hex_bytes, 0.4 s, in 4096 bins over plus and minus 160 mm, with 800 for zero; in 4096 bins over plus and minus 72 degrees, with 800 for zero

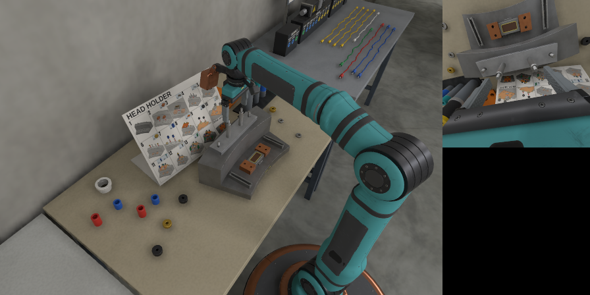R 54 714 881, 0 100 0, -58 0 -81, 110. Base. Camera 949, 0 72 70, 100 -1 0

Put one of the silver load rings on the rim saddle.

8745EC6408027FB86309C800800800
